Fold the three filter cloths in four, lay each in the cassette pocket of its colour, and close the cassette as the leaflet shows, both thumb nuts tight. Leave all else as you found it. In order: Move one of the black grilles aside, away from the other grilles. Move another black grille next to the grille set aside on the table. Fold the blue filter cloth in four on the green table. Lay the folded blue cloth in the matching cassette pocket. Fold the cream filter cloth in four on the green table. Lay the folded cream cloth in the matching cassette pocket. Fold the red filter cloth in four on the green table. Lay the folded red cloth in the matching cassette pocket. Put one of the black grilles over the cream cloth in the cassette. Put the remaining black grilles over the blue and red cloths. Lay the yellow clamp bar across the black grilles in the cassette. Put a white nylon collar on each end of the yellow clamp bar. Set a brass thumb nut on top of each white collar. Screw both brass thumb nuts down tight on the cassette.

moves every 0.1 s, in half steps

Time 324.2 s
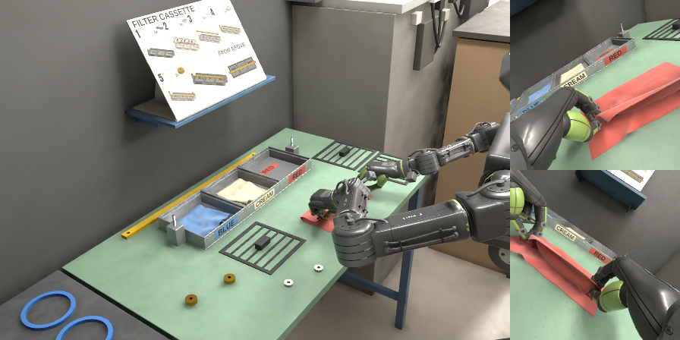C529 R582722615453588509422453542000t515545621i523555624m506554623r490543556l478542551e689691642 L545721581500596529570521432000t516456622i524443625m505444624r490457556l478458551e549669475

hold
R500500498500500500500
hold
L502498498
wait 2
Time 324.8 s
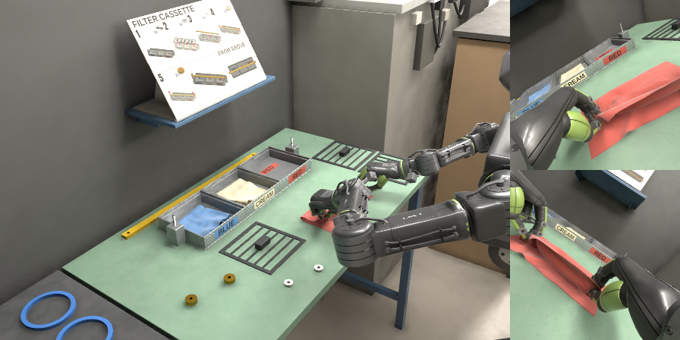C529 R582722615453588509422453542000t515545621i523555624m506554623r490543556l478542551e689691642 L545721581500596529570521432000t516456622i524443625m505444624r490457556l478458551e549669475

L502500498
hold
hold
hold
R489478511 L489480509500500498500
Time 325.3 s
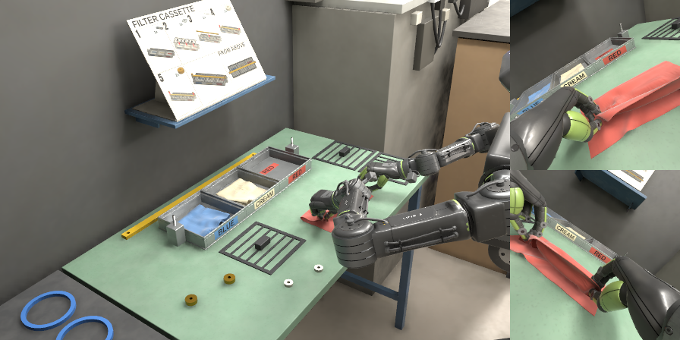C529 R582722615453588509422453542000t515545621i523555624m506554623r490543556l478542551e689691642 L545721581500596529570521432000t516456622i524443625m505444624r490457556l478458551e549669475

R473458522498500500500 L475462520502500496500
R468450526496500498500 L470454524502502496500
R470450526496498498500 L469458522502502496500
R470450526496498498500 L471456522502500494500
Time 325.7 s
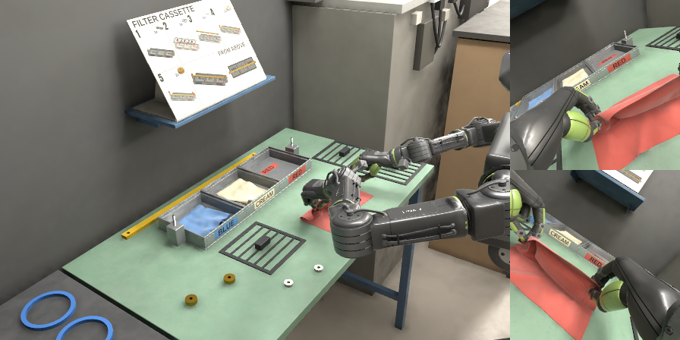C529 R576713620453588507421455542000t515545621i523555624m506554623r490543556l478542551e685687644 L540713586503595530570519431000t516456622i524443625m505444624r490457556l478458551e548664478

R470452528 L471458522502500494500
R464470528498498498500e473478510 L466474524e498478526
R456488533498500498500 L460492529
R452496537498500498500 L460500531
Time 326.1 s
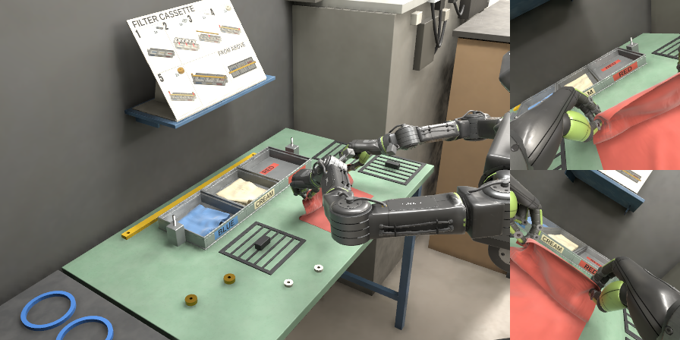C529 R568707627455589505420457543000t515545621i523555624m506554623r490543556l478542551e679683646 L532708592506595530570517431000t516456622i524443625m505444624r490457556l478458551e547660484

R452498537498500498500 L458498531
R454496537 L458498529
R460498533500500500500 L464500526
R485506513 L487508511502500502500
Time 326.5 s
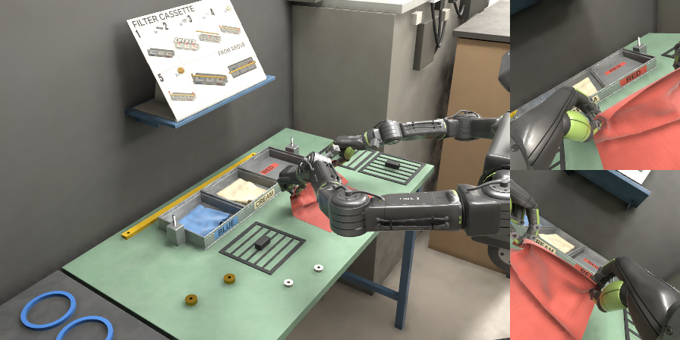C529 R557708635456590504420459543000t515545621i523555624m506554623r490543556l478542551e672682646 L523708599507595530570517431000t516456622i524443625m505444624r490457556l478458551e548660491

R511516491502500502500 L509514491502500504500
R523520480502500504500 L519516481504500504500
R525520480502500506500 L523518480504500504500e499512482
R528522476504502506500 L525518478502498504500
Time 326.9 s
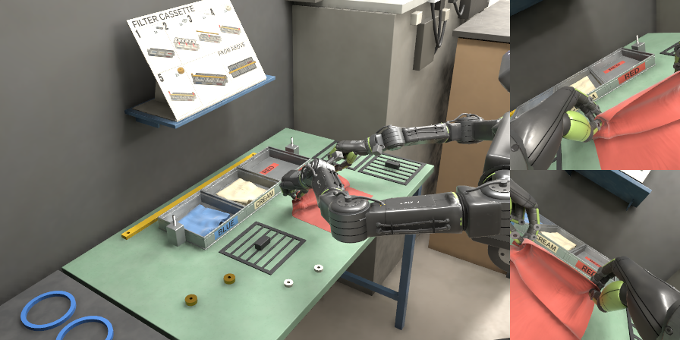C529 R561712633454589505421457543000t515545621i523555624m506554623r490543556l478542551e675685645 L526712597504594533570521431000t516456622i524443625m505444624r490457556l478458551e548663488

R532522472504502504500e524514494 L529518478500498504500
R534522472504500502500e524510496 L530518474498500504500
R534522472504500502500e524514494 L532516474498500504500
R534522470504502504500e524518492 L532516474498500504500
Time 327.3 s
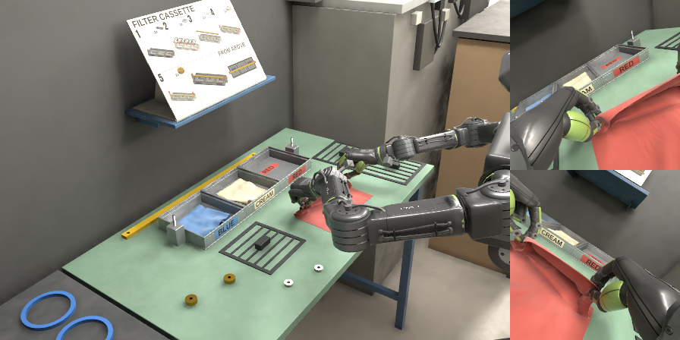C529 R567716628452588507422454542000t515545621i523555624m506554623r490543556l478542551e681689644 L531716593501595532570522432000t516456622i524443625m505444624r490457556l478458551e548666483

R534520470504502504500 L532516476500500504500
R534520472504500502500 L532516474500500504500
R532520474504500502500 L530516476
R521512483 L519508485500500502500
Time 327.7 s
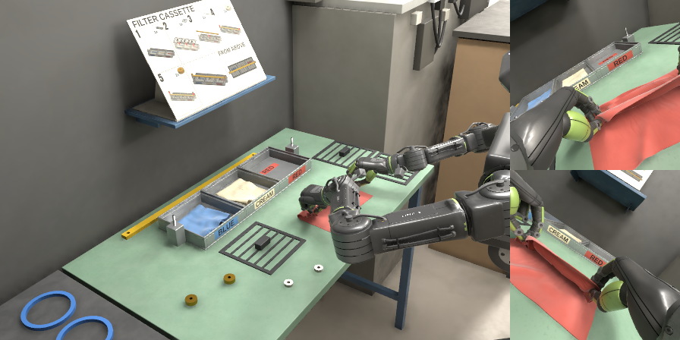C529 R575722621450586511423450541000t515545621i523555624m506554623r490543556l478542551e686692642 L539720587498595532569524432000t516456622i524443625m505444624r490457556l478458551e549670479

hold
hold
hold
hold
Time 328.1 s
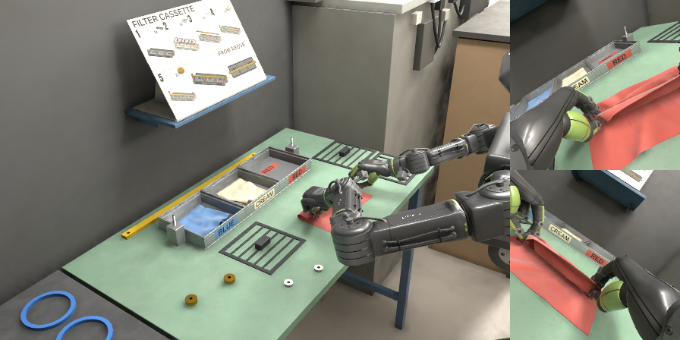C529 R575722621450586511424450541000t515545621i523555624m506554623r490543556l478542551e687692642 L539721586498595532569525432000t516456622i524443625m505444624r490457556l478458551e549670478

R508498493 L508498493
R513500487 L511500489
R515502487 L513502487
R515502487 L513502487
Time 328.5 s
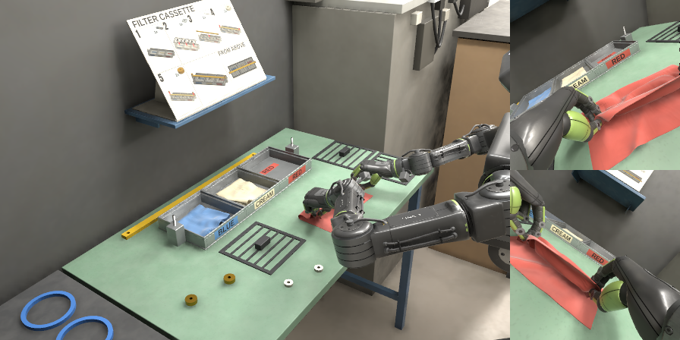C529 R577723619450586511424450541000t515545621i523555624m506554623r490543556l478542551e688693641 L541721585498595532569525432000t516456622i524443625m505444624r490457556l478458551e549671477

R515504487 L513500487
R513502487 L511500489
L508500493
hold
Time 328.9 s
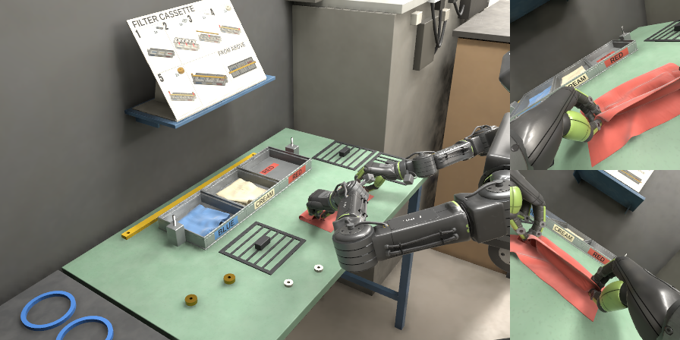C529 R580723617450586511424450541000t515545621i523555624m506554623r490543556l478542551e689694641 L543722583498595532569525432000t516456622i524443625m505444624r490457556l478458551e549672475

hold
R502498498
hold
Rt503517492i499490496m499492496r500500501 Lt502482492i498510496m500509496
Rt502506498i500496499m500498499r500499504l501498502 Lt501493497i499505498m500504498r500502503l501502502
Rt501493502i501503500m500505501r500498509l501498505 Lt500506501i500499500m501497500r500502507l500501504
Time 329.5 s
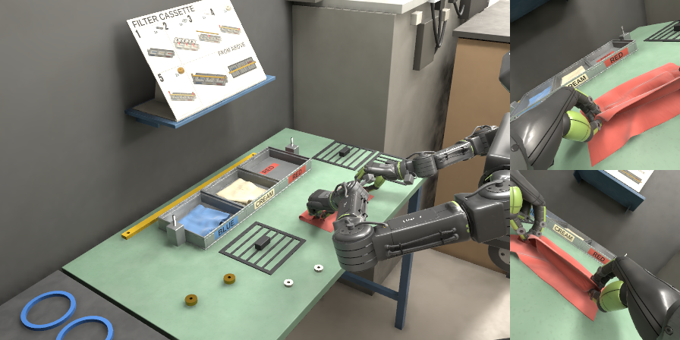C529 R580723617450586511424450541000t515544622i524556625m506554624r490542558l479540552e689694641 L543722583498595532569525432000t516457622i524443625m506444624r490459558l479460552e549672475

Rt500488503i500505501m501507502r500499506l501498507 Lt499510502i500496501m501495501r500502506l500502505
Rt499487503i500505501m501507502l500499506 Lt499511502m501495501
Rt499492501m500504501r500500502 Lt499507502r500500502l500500502
Rt500491500i500508500m500507500 Lt500509501i500493500m500493501r500500502l501500502
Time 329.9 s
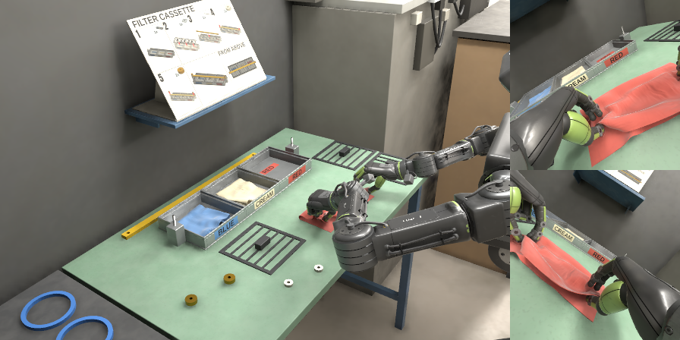C529 R580723617450586511424450541013t515533624i524561626m506562625r490541564l479539559e689693641 L543722583498595532569525432014t515468625i524439626m507439625r490460563l478460557e549672475

Rt500490500l500500501 Lr500500502
Rt500490500i500505500m500505500r500499501 Lr500500502l500500502
Rt500491501r500499501 Lr500500502l500500502
Rt500492501
Rt499492502
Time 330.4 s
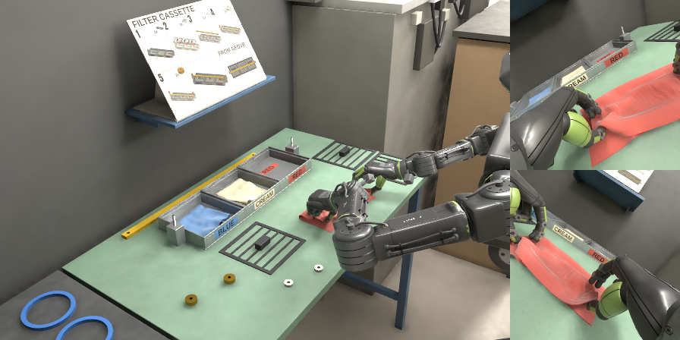C529 R580723617450586511424450541024t516528623i524567625m506567625r490540566l479539560e689693641 L543722583498595532569525432025t515473625i524433625m507433626r490460566l478461559e549672475

R502492500500500498500t499491502i500501500m500501500 L500488496496500500500t500501500i500499500m500498500
R504474504500498494500t499491502 L495470490494504502500e492462499
R505458508499498492500t499491501i500502500m500502500 L491456487492506503500t500502500i500498500e492454495
R507448508499498490500t500500499 L489452485490508503500e493456492
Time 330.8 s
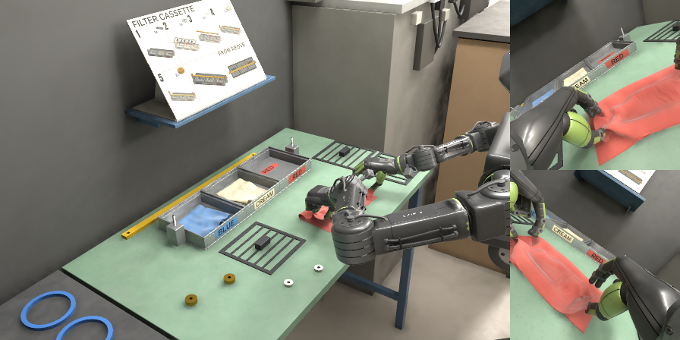C529 R580718618453588510422453541034t514519625i524568625m506568625r490540566l479539560e689690643 L542717581497596528567523430028t515474625i524432625m507431626r490460566l478461560e548666475

R502454504501492488500t501503499i500502500m500502500 L487454481490508503500t500502500i500498500m500499500
R494466500503482486500t501504499 L478460475492510505500
R488474497503476484500i500502500m500502500 L472464472492510505500t500502500m500498500
R488476495501474482500 L470466470492510503500t500501500i500499500
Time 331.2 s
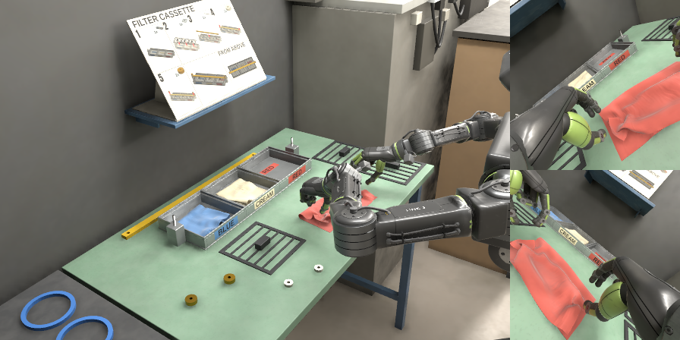C529 R580711618462592507413462530034t515522624i524571625m506571625r490540566l479539560e686682646 L538708576496597522561520424031t515476625i524430625m507430626r490460566l478461560e547658471

R488474497501474482500t500499500i500502500m500502500 L470466470492510503500t500501500
R488474497503474484500m500502500 L470466470492510505500
R488474497503474484500t500498500i500502500m500503500 L472466470494510504500t500501500i500499500m500499500
R488474497501474482500t500498500i500502500m500502500 L472466470494510502500
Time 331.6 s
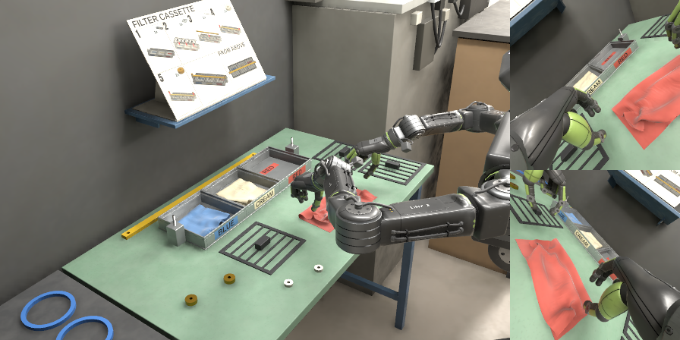C529 R577707618473596502404473512037t515521624i524573626m506573625r490540566l479539560e681675649 L531701570495598517555517418033t515477625i524429625m507429626r490460566l478461560e548652465

R486474495501474482500t500497500i500503500m500502500 L470466470492510503500t500502500i500499500
R486476495501474482500i500502500 L472466472492512505500i500499500e505472484
R492482497501480486500 L478472477494508504500
R498488496 L491484489
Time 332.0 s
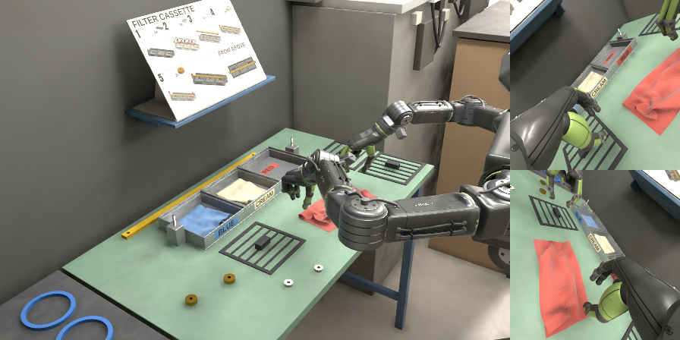C529 R574702617486599499401486494042t515518624i524575626m506575625r490540566l479539560e675670650 L525695564493599513548515414035t514479625i524428625m507428626r490460566l478461560e549647461

hold
hold
hold
hold
R493506492502488498500m500501500
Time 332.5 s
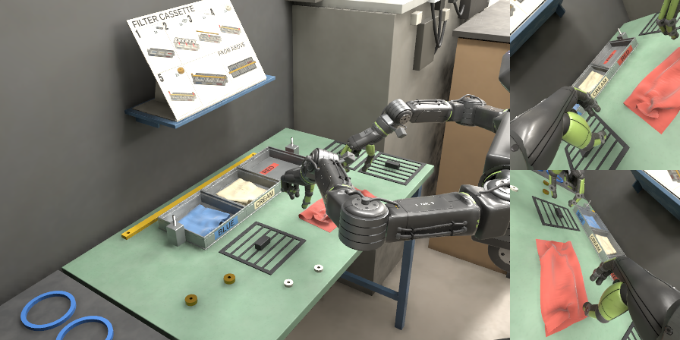C529 R575702617486599499401486493042t515518624i524575626m506575625r490540566l479539560e674670650 L525694564493599512548514413036t514479625i524428625m507428626r490460566l478461560e549647461

R485512485502474498500t500499500i500501500
R481516479502470496500
R481516481504470496500i500501500m500501500e466498494
R481514479502470496500
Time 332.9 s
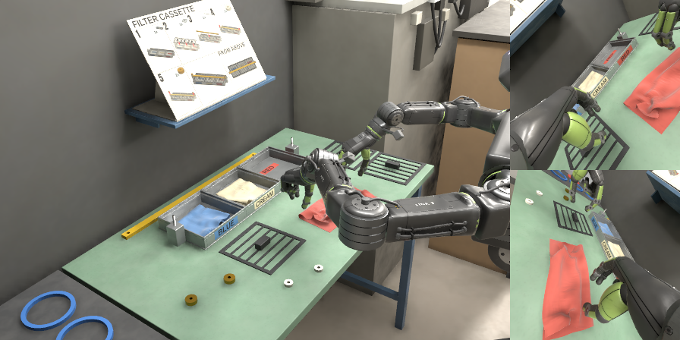C529 R571705614489599498404489476043t515518624i524576626m506576625r490540566l479539560e669671649 L525694564493599512548514414036t514479625i524428625m507428626r490460566l478461560e549647461

R481514481502472496500t500499500i500501500m500501500
R483516481502472496500
R483516481504470496500t500499500
R483514479504470496500
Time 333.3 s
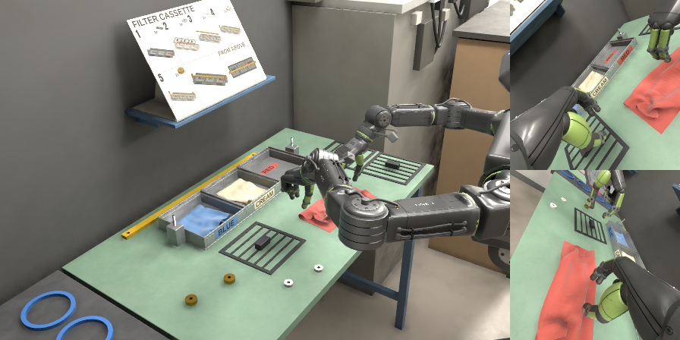C529 R567709610493600497411493455045t515517624i524577626m506577625r490540566l479539560e661672647 L525694564493599512548514414036t514479625i524428625m507428626r490460566l478461560e549647461

R483514479502470496500t500499500i500501500m500501500
R483514481502472496500
R481516481502472496500t500499500i500501500m500501500
R481516481502470496500
